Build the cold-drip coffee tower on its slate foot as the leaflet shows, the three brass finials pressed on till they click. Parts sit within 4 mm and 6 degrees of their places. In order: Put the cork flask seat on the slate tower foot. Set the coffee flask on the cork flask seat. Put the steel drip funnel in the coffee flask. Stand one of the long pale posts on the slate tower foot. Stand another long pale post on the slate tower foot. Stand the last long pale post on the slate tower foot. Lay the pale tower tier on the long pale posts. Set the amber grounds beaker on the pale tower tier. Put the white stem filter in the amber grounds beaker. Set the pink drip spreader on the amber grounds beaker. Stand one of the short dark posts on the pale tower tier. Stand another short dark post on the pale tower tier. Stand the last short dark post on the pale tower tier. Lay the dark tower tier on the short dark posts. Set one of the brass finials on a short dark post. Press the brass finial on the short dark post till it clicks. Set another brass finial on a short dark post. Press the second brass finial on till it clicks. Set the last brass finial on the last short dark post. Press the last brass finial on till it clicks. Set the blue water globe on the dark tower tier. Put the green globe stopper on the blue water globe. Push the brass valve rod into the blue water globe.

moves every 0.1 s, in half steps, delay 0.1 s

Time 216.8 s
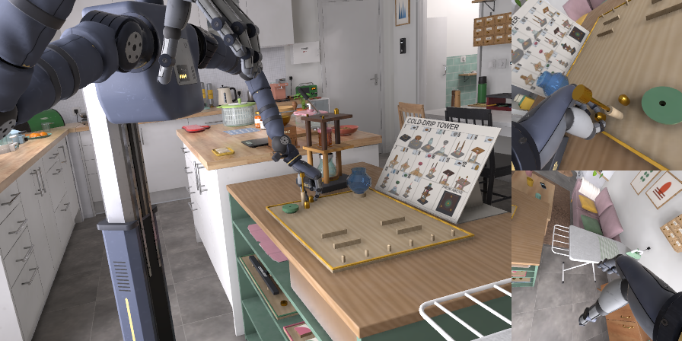C514 R488499378500600500597500474096t515488623i521606624m504606625r487607622l472604602e407505390 L545618602500600501410500543007t515468624i515438625m506456573r490460565l479461558e500500643

L500494500t501488497i502511497m500500497r500500497l501500498
L500484500m500500497l501499498
L500466503m500500497r500500497l500500498
L495448507t501488496m500500497r500500497l500500498
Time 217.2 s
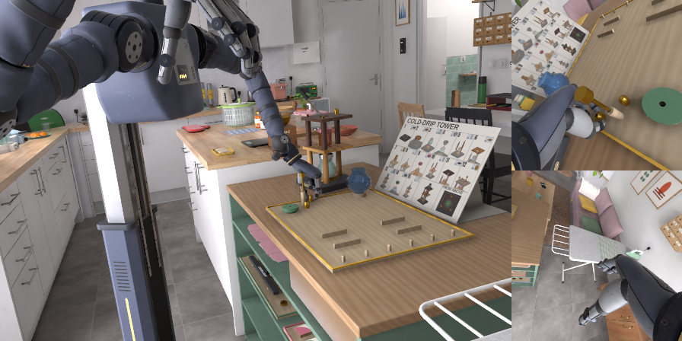C514 R488499378500600500597500474096t515488623i521606624m504606625r487607622l472604602e407505390 L545616602500600501410500543006t515467624i516438625m506456569r490460561l479460555e500498644

L489432517500494500500
L480420530498484501500m500500497r500499498l500499498
L475422539498476501500
L475430542499470498500m500500497r499499498l500499498
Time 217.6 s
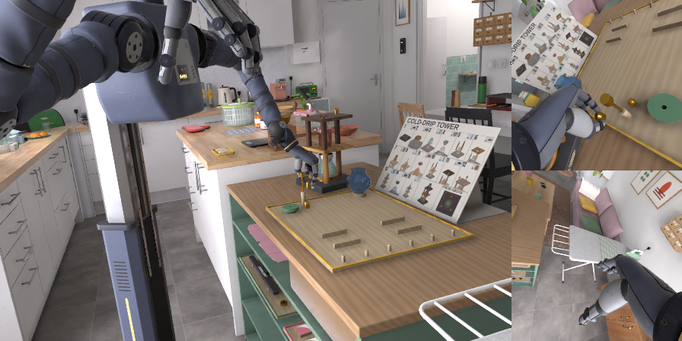C514 R488500378500600500597500474096t515488623i521606624m504606625r487607622l472604602e407505390 L543602606500600501407500538005t515467624i516438625m506456566r491460558l479460553e491488650

L477438541500466500500
L480446541500464500500
L481454540500464500500m500499499r500498499l500499499
L481456540500466500500
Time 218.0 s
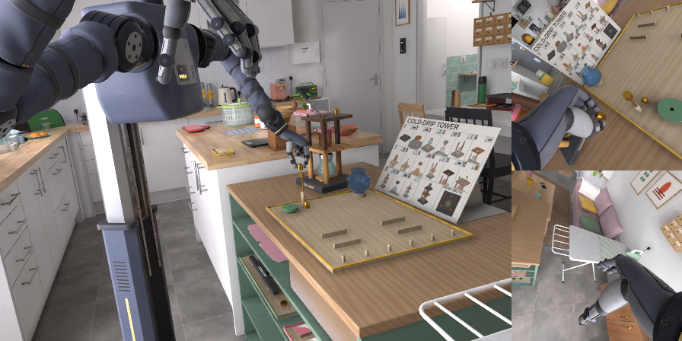C514 R488499378500600500597500474096t515488623i521606624m504606625r487607622l472604602e407505390 L537588615500600500401500514005t515467624i516438625m506456563r490459556l478459551e476479654

L484458540500466500500
L485460539500464500500
L488462539500464500500
L491462539500466500500
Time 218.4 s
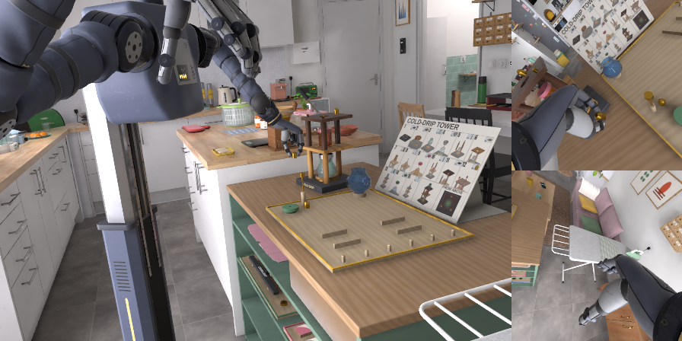C514 R488499378500600500597500474096t515488623i521606624m504606625r487607622l472604602e407505390 L534579623501600500401501487006t515467624i516438625m506455562r490457556l478458550e466473655

L494462539500466500500e466484497
L497462539500466500500e471488496
L499464540500466500500e476488497
L502464540500466500500e483490496
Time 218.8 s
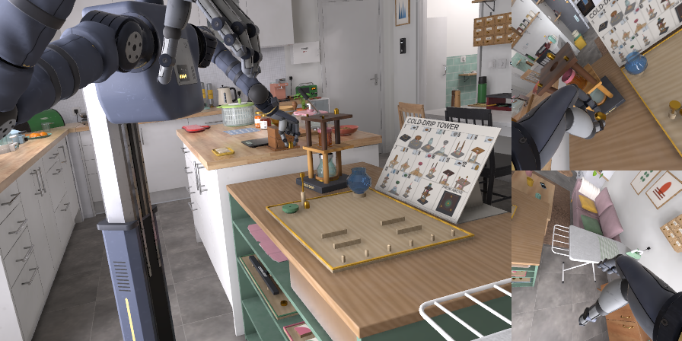C514 R488499378500600500597500474096t515488623i521606624m504606625r487607622l472604602e407505390 L532571632501600500408501462006t515467624i516438625m506455562r490457556l478458550e458468654

L507464539500464500500e487492498
L509462539501464502500e489494499
L512462539501466502500
L515464540500466500500
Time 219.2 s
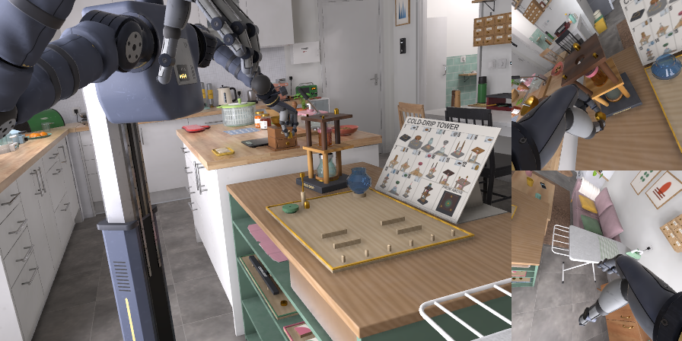C514 R488499378500600500597500474096t515488623i521606624m504606625r487607622l472604602e407505390 L533563641500600500421500439006t515467624i516438625m506455562r490457556l478458550e455466654

L519464539500466500500
L525462539500466500500
L529462541500464500500
L535462541500464500500
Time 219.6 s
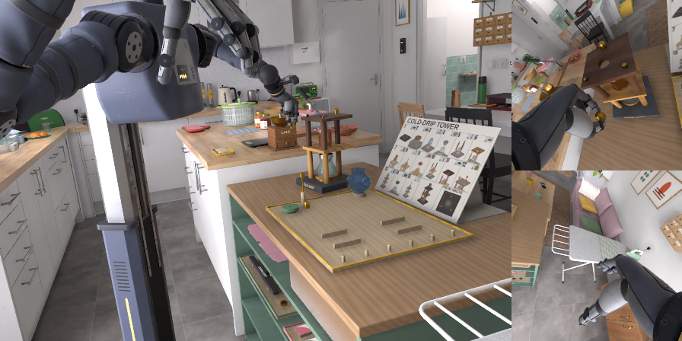C514 R488499378500600500597500474096t515488623i521606624m504606625r487607622l472604602e407505390 L537555649500600500439500420006t515467624i516438625m506455562r490457556l478458550e455467654

L540462545502466499500
L546460548503466500500
L547464547501470502500
L546472542500476500500
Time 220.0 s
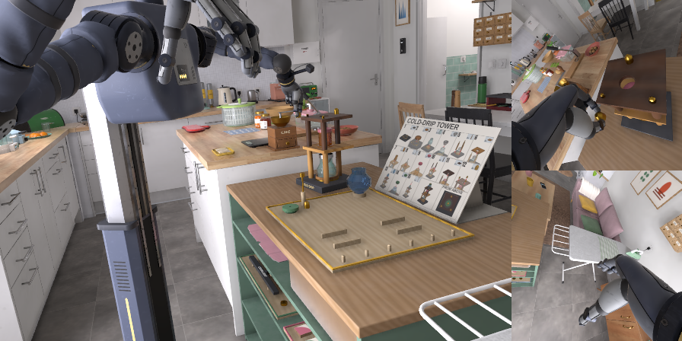C514 R488499378500600500597500474096t515488623i521606624m504606625r487607622l472604602e407505390 L545546659500600500463501407006t515467624i516438625m506455562r490457556l478458550e462470655

L540484535500484500500
L525500523502492499500
L512508511
L503504503
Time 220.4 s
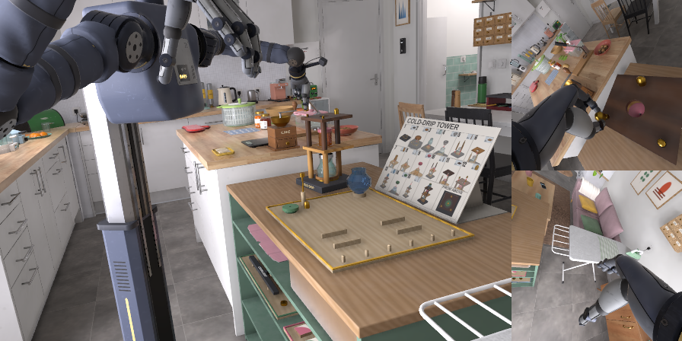C514 R488499378500600500597500474096t515488623i521606624m504606625r487607622l472604602e407505390 L554543667500600500475500403006t515467624i516438625m506455562r490457556l478458550e470473655

hold
hold
L500500500
hold
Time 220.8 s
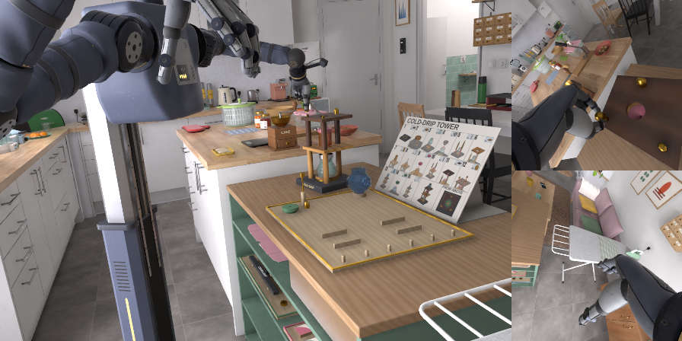C514 R488499378500600500597500474096t515488623i521606624m504606625r487607622l472604602e407505390 L554543667501600501475501403006t515467624i516438625m506455562r490457556l478458550e470473655

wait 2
L500502500497500503500
L501506502493500504500
L503508503491500505500
L503508503493500504500
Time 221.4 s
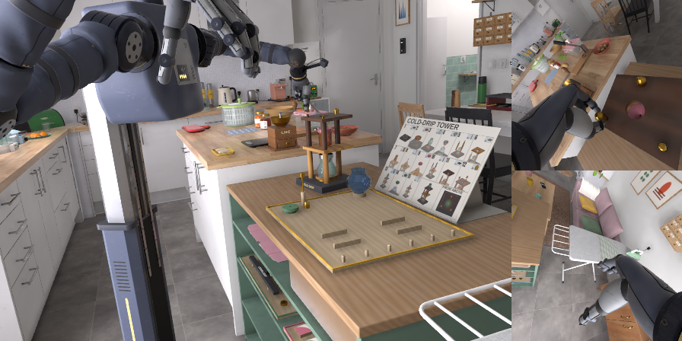C514 R488499378500600500597500474096t515488623i521606624m504606625r487607622l472604602e407505390 L554544667499600498475498403006t515467624i516438625m506455562r490457556l478458550e471474655

L501506502
L500508500498500501500
L499508498
L499508498t501489497i501512496
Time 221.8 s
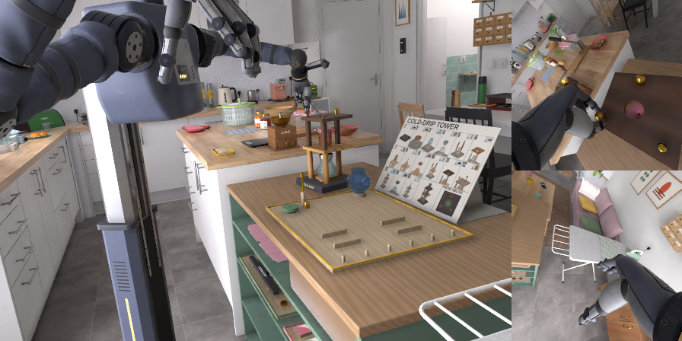C514 R488499378500600500597500474096t515488623i521606624m504606625r487607622l472604602e407505390 L555546667497600494475494403006t515467624i516438625m506455562r490457556l478458550e472474655

L500508500
L500510500
L500508500
L500506500
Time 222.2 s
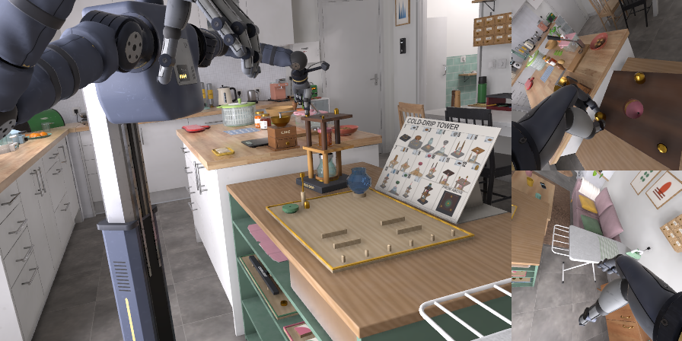C514 R488499378500600500597500474096t515488623i521606624m504606625r487607622l472604602e407505390 L554548667497600494475494403006t515468624i515438625m506455562r490457556l478458550e472474655

hold
hold
hold
Lt501491498i501508498
Lt500497499i500503499
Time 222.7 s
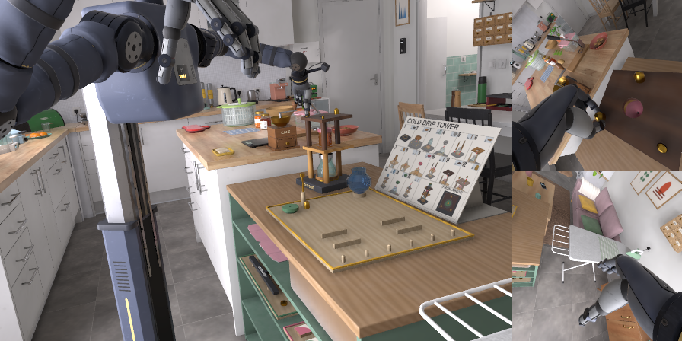C514 R488500378500600500597500474096t515488623i521606624m504606625r487607622l472604602e407505390 L554548667497600495475494403006t515468624i515438625m506455562r490457556l478458550e472474654

L500500500t500501500i500499500
L500496500t500502500i500498500
L501482502t500502500i500497500
L501470502500500497500t500502500
L500478500i500499500
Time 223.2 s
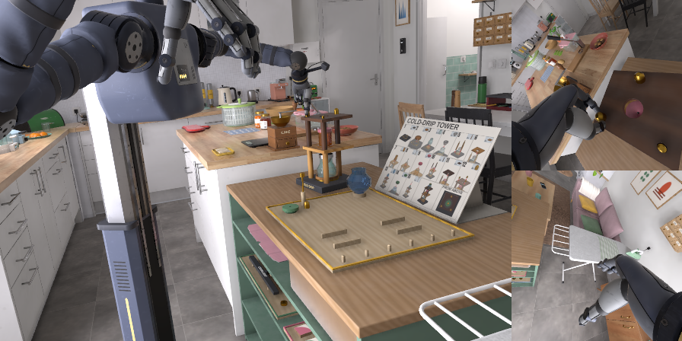C514 R488499378500600500597500474096t515488623i521606624m504606625r487607622l472604602e407505390 L555547667497600494475494403010t515470624i515436625m506455562r490457556l478458550e472474655

Lt500502500m500501505r500502504l500502504
L500498500m500501506r500501504l500501503
Li500499500r500502507l501502506
Lt500495500i500503500m500500508r500501507l501501506
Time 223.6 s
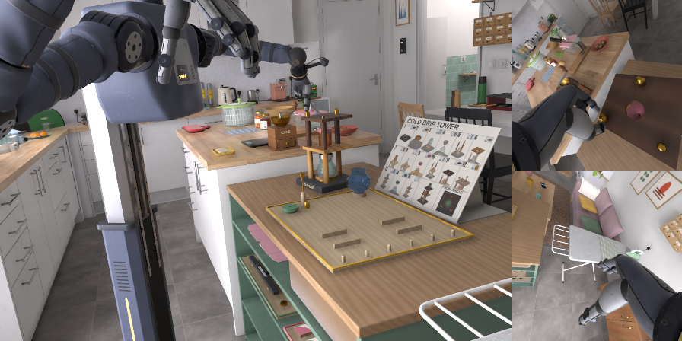C514 R488499378500600500597500474096t515488623i521606624m504606625r487607622l472604602e407505390 L554544667498600495475494403012t515472624i515435625m506456566r490459559l478460553e471474655

Lr500501506
Lt500495500
Lt500495500i500504500
Lt500496500
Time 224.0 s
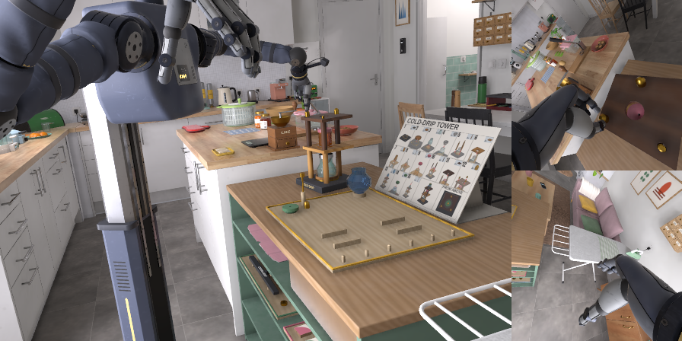C514 R488499378500600500597500474096t515488623i521606624m504606625r487607622l472604602e407505390 L555544667498600495475494403006t515468624i516437625m506456574r490460566l479461559e471474655

Lt500496500i500504500
Lt500495500i500504500
Li501504500
Lt500495500i501504500
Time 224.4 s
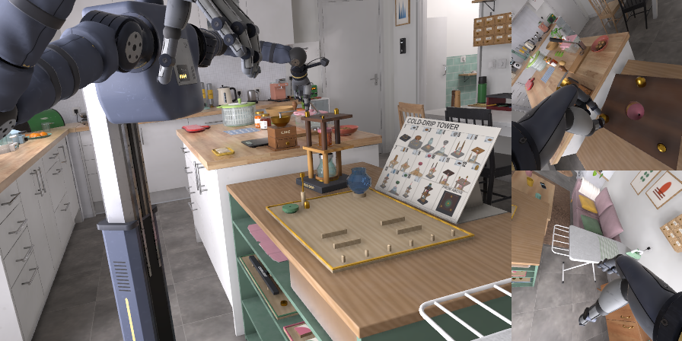C514 R488499378500600500597500474096t515488623i521606624m504606625r487607622l472604602e407505390 L555544667498600495475494403000t515463625i516441625m506456574r490460566l479461559e471474655

Lt500495500i501504500
Lt500499500i500504500
Lt501492497i501507497r500500499
L500502500m500500498r500500498l500500499
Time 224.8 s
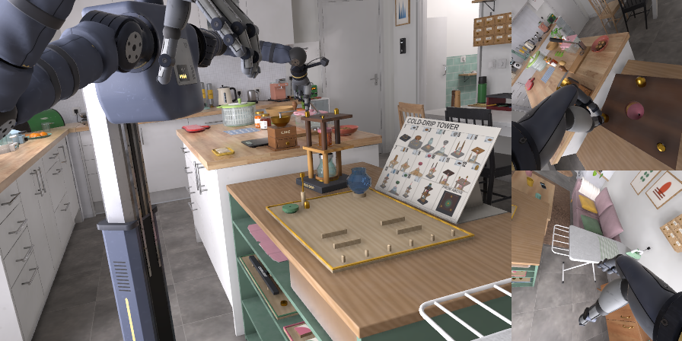C514 R488499378500600500597500474096t515488623i521606624m504606625r487607622l472604602e407505390 L555544667498600495475494403000t515459625i516445626m506456574r490460566l479461559e471474655

L500508500t501491497i501507497
L500516500t501491497i501507498m500500497r500499498l500500498
L500520500r500499498
L498526501t501493498i501506498
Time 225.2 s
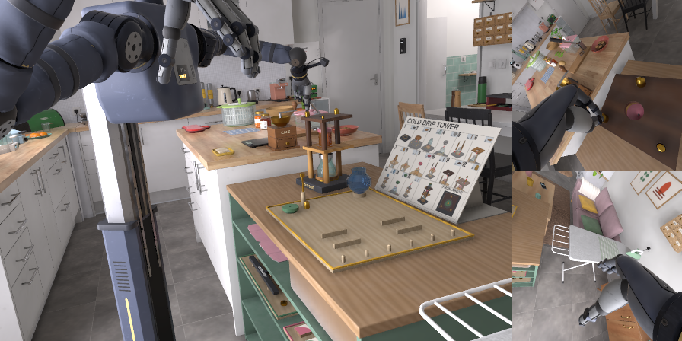C514 R488500378500600500597500474096t515488623i521606624m504606625r487607622l472604602e407505390 L555544667499600495475495403000t515457624i516446625m506456572r490460564l479461558e471474655

L498530501
L500532503
L501534502
hold
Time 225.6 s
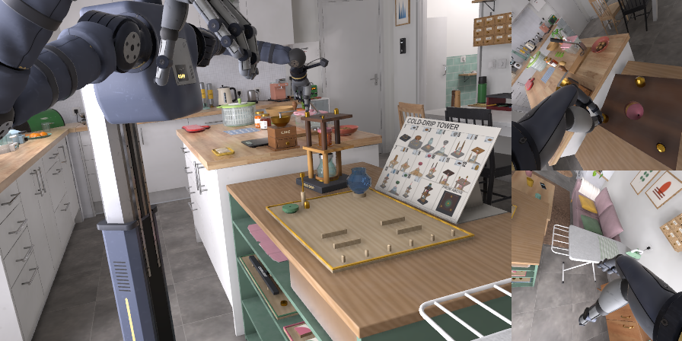C514 R487500377500600500597500474096t515488623i521606624m504606625r487607622l472604602e407505390 L555544667500600496475496403000t515457624i516446625m506456571r490459563l478461557e471474655

hold
hold
L500516503t501495499i501504499
L500504503t500506500i499495500m500500501r500500501l501500501
L503500503t500518501i499486501m500500502r500500502l500500502
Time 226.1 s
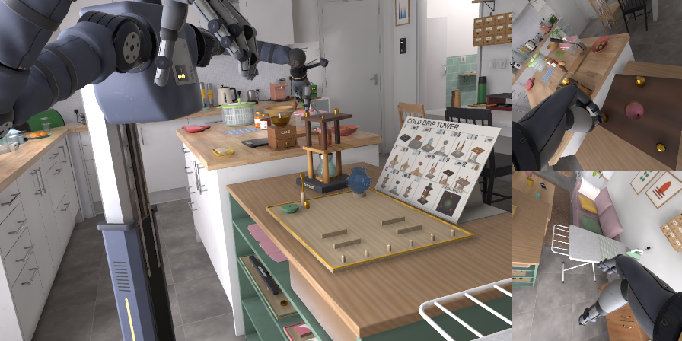C514 R487500377500600500597500474096t515488623i521606624m504606625r487607622l472604602e407505390 L554544667499600495475495403000t515457624i516446625m506456571r490459563l478461557e471474655

Lt500521500i499483500r500501503
L499498498t500521500m500500502r500500502
L497494497t500511500r500500501l500500501
L499486498t500503500
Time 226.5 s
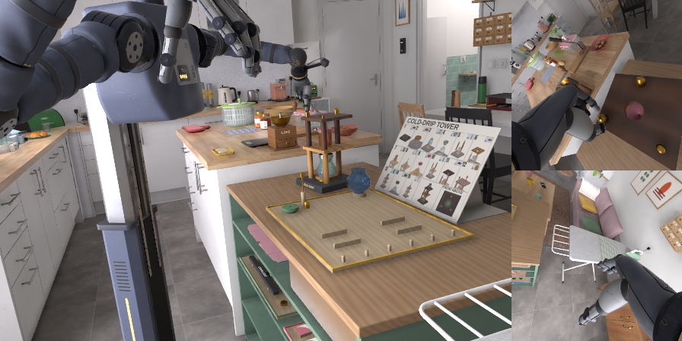C514 R488499378500600500597500474096t515488623i521606624m504606625r487607622l472604602e407505389 L555544668498600494475494403018t515476624i516430625m506456573r490460565l478461559e471474655

L499478498t500499500
L498468488e488504502
L495464473
L488486445
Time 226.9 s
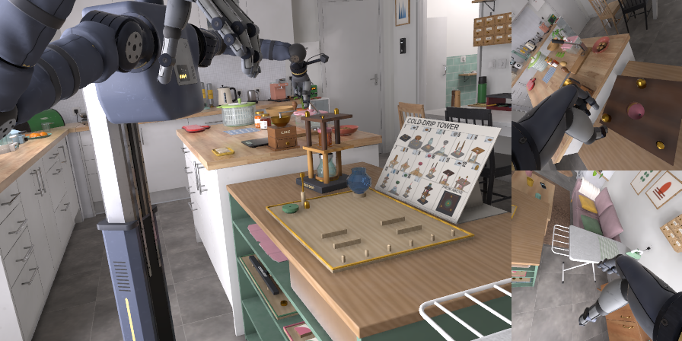C514 R488499378500600500597500474096t515488623i521606624m504606625r487607622l472604602e407505390 L554540666498600495475494403022t515479624i516428625m506456574r490459566l478461560e470474655

L484516419503502500500
L482536408504502499500
L484546409504502499500
L482554413504502499500
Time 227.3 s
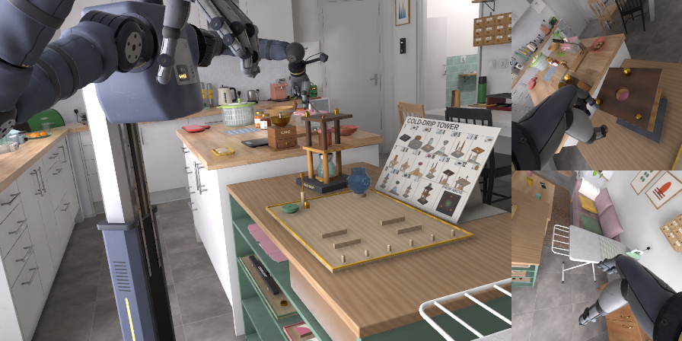C514 R488499378500600500597500474096t515488623i521606624m504606625r487607622l472604602e407505390 L551541651499600497474497403022t515479624i516428625m506456574r490459566l478461560e471474655

L483556415506502498500
L483556415507502499500
L483558415507502499500
L483560415507504499500
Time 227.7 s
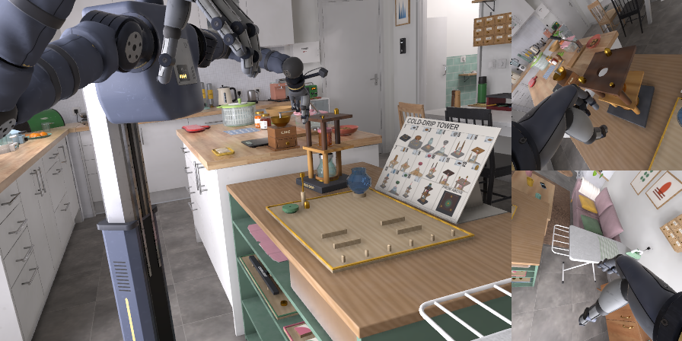C514 R488499378500600500597500474096t515488623i521606624m504606625r487607622l472604602e407505390 L548553632500600502473502404022t515479624i516428625m506456574r490459566l478461560e480478653

L483560418507504499500
L484562419506502498500
L484566422506502498500
L482568423507502499500e572562452
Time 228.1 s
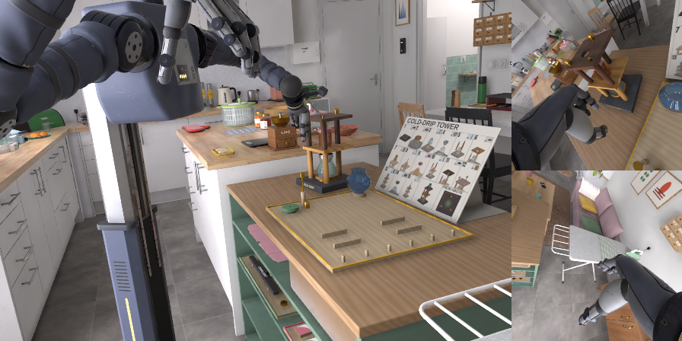C514 R488499378500600500597500474096t515488623i521606624m504606625r487607622l472604602e407505390 L544566614502600507471507405022t515479624i516428625m506456574r490459566l478461560e495489648

L485570426507502499500
L489574431506502498500
L487580435504502499500
L488584445504502499500
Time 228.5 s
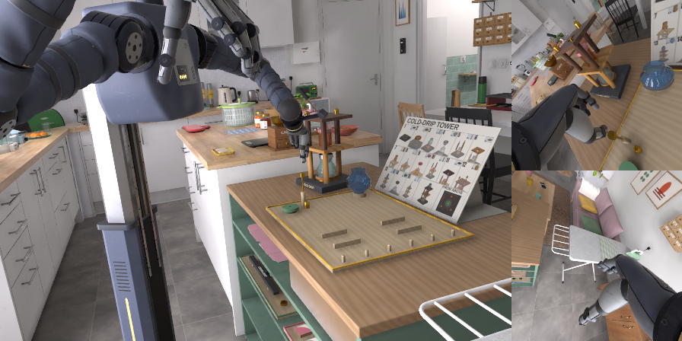C514 R488499378500600500597500474096t515488623i521606624m504606625r487607622l472604602e407505389 L541581598503599512469513406022t515479624i516428625m506456574r490459566l478461560e509503637

L490584454504502499500
L491576468
L495564481e508534467
L497552490
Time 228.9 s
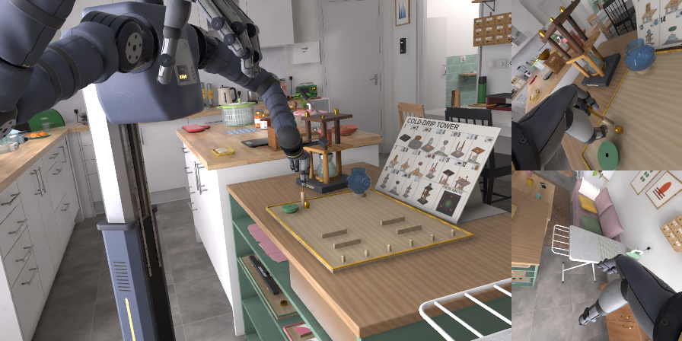C514 R488499378500600500597500474096t515488623i521606624m504606625r487607622l472604602e407505389 L539599589504599516469517406022t515479624i516428625m507456572r490459566l478461560e515517625

L496558495m500502503
L496560498m500504504
L511508507498500501500t500501500i500499500m500505505
Lm499505506
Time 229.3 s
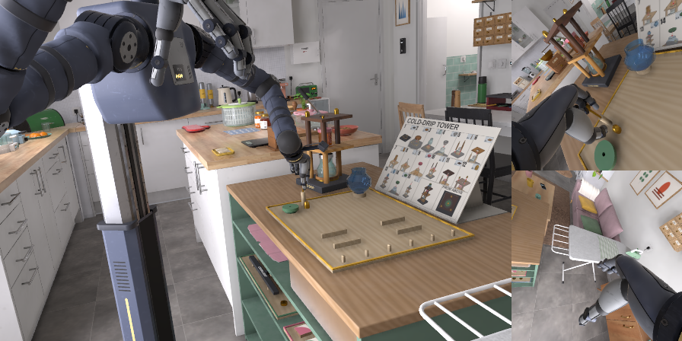C514 R486500377501600500597499474096t515488623i521606624m504606625r487607622l472604602e407505390 L539599588506598520470521407024t515479624i516428625m506452571r490459566l478461560e516519622

Lm500504501
hold
hold
L498502501i499500500
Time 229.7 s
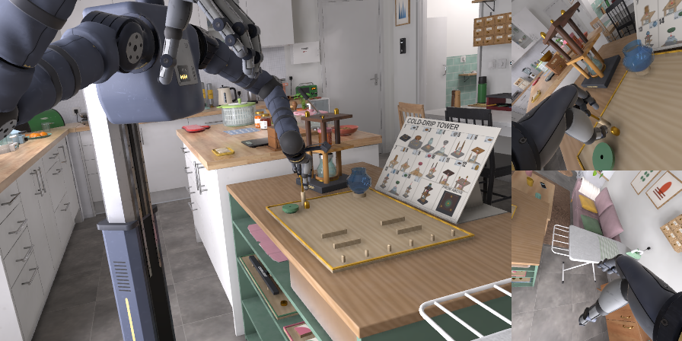C514 R488500378500600500597500474096t515488623i521606624m504606625r487607622l472604602e407505389 L541600588505598520469521407022t515480624i516427625m506458575r490459566l478461560e516519622

hold
L500500503t500496500i500503500m500499499
R501500502 L500490503t500495500
L498474501t501484497i502515497m500499498r500500498l501500498
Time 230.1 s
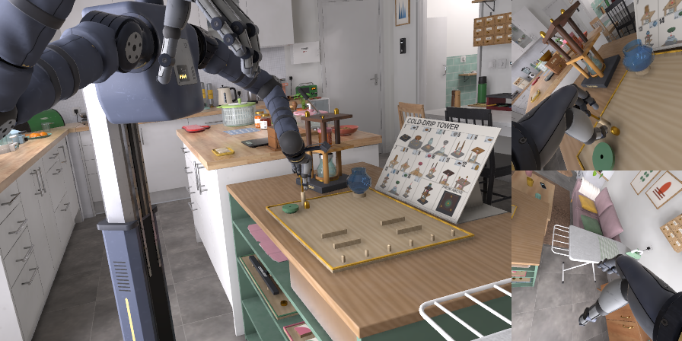C514 R488499378500600500597500474096t515488623i521606624m504606625r487607622l472604602e407505389 L541600588505598519469520407021t515479624i515428625m506458575r490459566l478461560e516519622

R498500501 L500452500t502473492i503526492m500500497r500500497
L500438500500502500500t502474491i503525491m500500497l501500497e503468516
L499448498504510502500t499512503i498488503m500499501r500500502l500500502
L495470497507520505500i498483505r500500502l500500502
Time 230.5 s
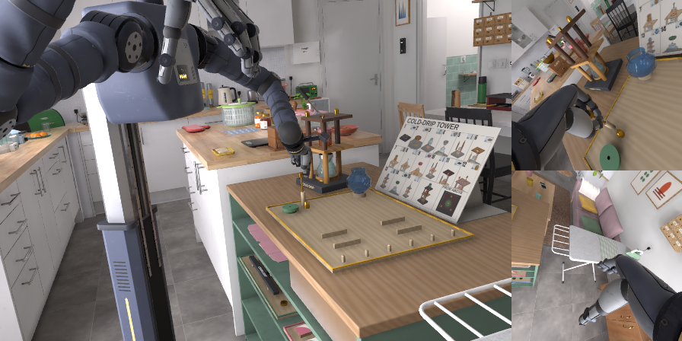C514 R488499378500600500597500474096t515488623i521606624m504606625r487607622l472604602e407505390 L541591588506598519469519407000t516458620i517448620m506457572r490459563l479461557e516514625

L496494495509528508500
R500500500 L496510495511532507500m500500501r500500501
L497516497512534505500
L497516497512534508500
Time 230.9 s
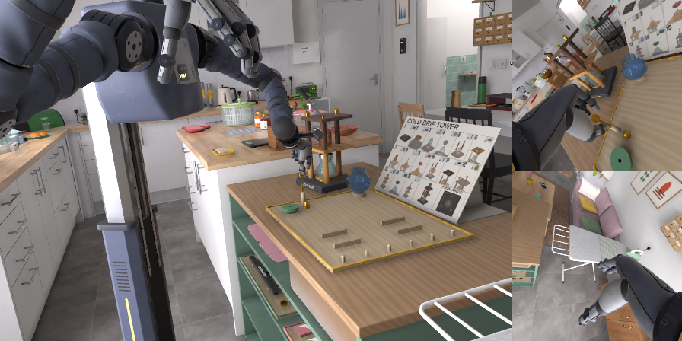C514 R488500378500600500597500474096t515488623i521606624m504606625r487607622l472604602e407505390 L540588587505597524451523416017t515475624i515431625m506456574r490459565l479461559e517513626

L497514497512534508500
L497514497511534507500e507494496
L499512498511534507500
L499512498511534507500
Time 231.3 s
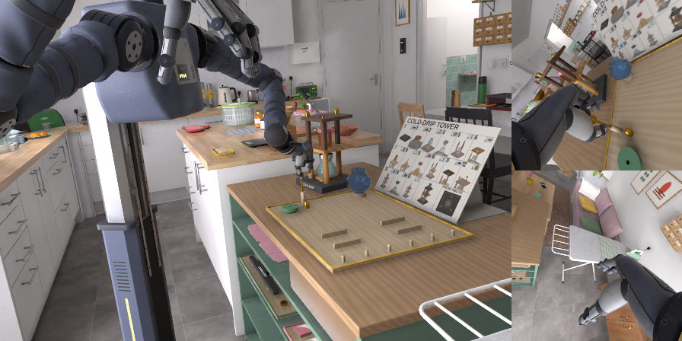C514 R488500378500600500597500474096t515488623i521606624m504606625r487607622l472604602e407505390 L539591587507595531430527434017t515476624i515431625m506457574r490460566l479461559e518513625

L496512498511532507500
L496512498512532508500
L499510498512534508500
L499512498511534507500
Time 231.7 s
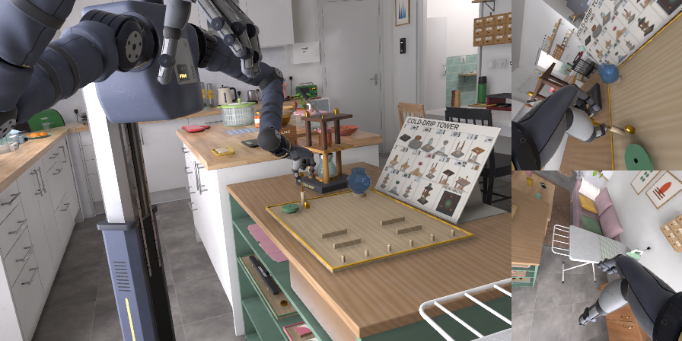C514 R488499378500600500597500474096t515488623i521606624m504606625r487607622l472604602e407505390 L539593587510592537414527456017t515476624i515431625m506457574r490460566l479461559e518512625

L497512500511534507500e504490502
L497512500511534507500
L497510497511534507500e495494510
L499512498512534508500e484500516
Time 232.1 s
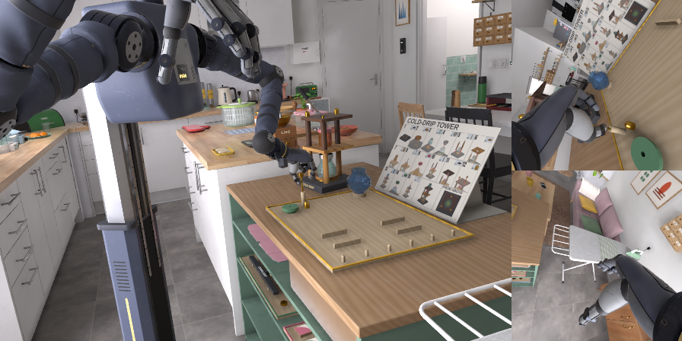C514 R488500378500600500597500474096t515488623i521606624m504606625r487607622l472604602e407505390 L539596587516590542405525482017t515476624i515431625m506457574r490460566l479461559e519510625

L497512500512534508500e480502520
L497512500511534507500e480500520
L497512500511534507500e486494517
L497514500511534507500e483496517
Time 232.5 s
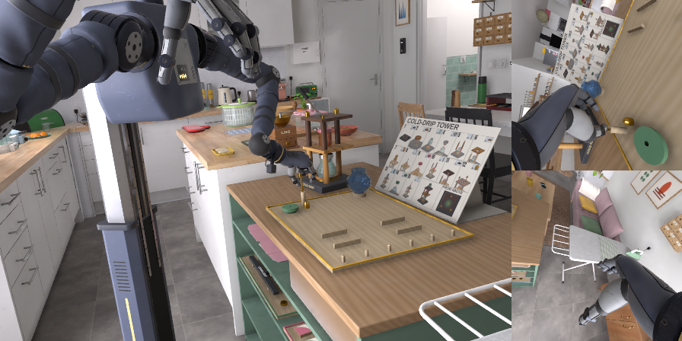C514 R488500378500600500597500474096t515488623i521606624m504606625r487607622l472604602e407505390 L539598586522587545402520509017t515476624i515431625m506457574r490460566l479461559e515510629

L497514500511534507500e481496518
L497514500509534508500e486492514
L497514500509532508500e487490516
L497514500511532507500e484494516
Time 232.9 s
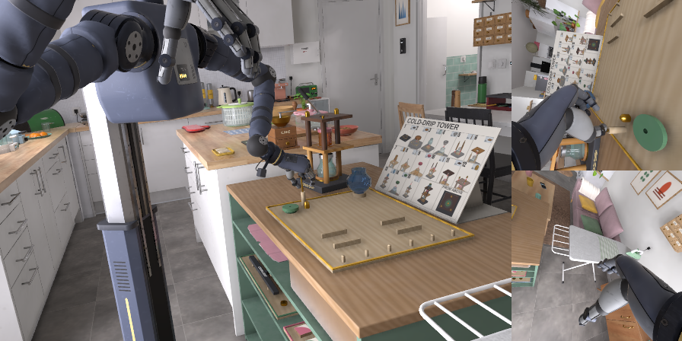C514 R488500378500600500597500474096t515488623i521606624m504606625r487607622l472604602e407505390 L538601586529584546407512535017t515476624i515431625m506457574r490460566l479461559e512509632

L497516500511528507500e488496513
L500516500507524505500e495494507
L499520498503514503500
L500524500501506502500
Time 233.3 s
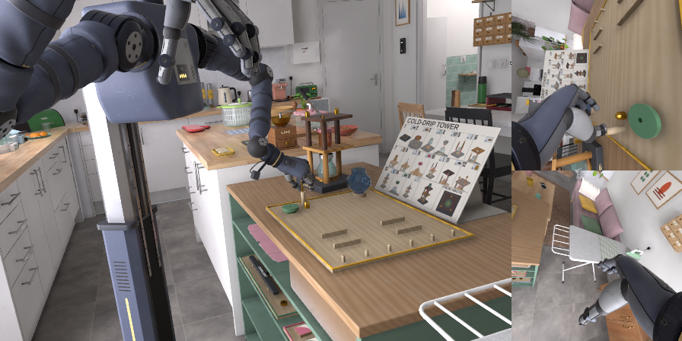C514 R488500378500600500597500474096t515488623i521606624m504606625r487607622l472604602e407505390 L538605586534582545417505555017t515476624i515431625m506457574r490460566l479461559e510508634

L499516498
hold
L500500500
hold
hold
